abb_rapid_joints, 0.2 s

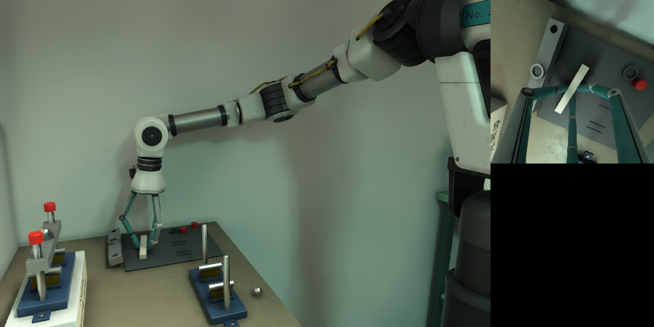R joints 27 65 -32 72 -112 75 3, 504 -553 13, 10 -4 -99, -99 12 -10, 21, tips 0 -17 200, 14 9 200, -15 9 200. Torso joints 440. Base. Camera 582 363 416, -36 -91 -21, -93 36 0
MoveAbsJ [27.0,65.5,-32.1,71.6,-112.2,74.6,3.1], vmax, fine, tool0;
g_MoveTo 20.8;
Set_thumb [0.0,-16.6,200.5];
Set_index [13.9,9.0,200.3];
Set_middle [-14.6,9.0,199.7];
Set_torso [439.7];
Set_base [0.0,0.0,0.0];

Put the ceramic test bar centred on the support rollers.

MoveAbsJ [26.9,65.4,-32.2,71.4,-112.4,74.4,3.1], vmax, fine, tool0;
g_MoveTo 4.5;
Set_thumb [0.0,-15.5,199.0];
Set_index [10.8,6.0,199.5];
Set_middle [-11.2,6.7,199.4];
Set_base [0.0,-0.2,0.0];
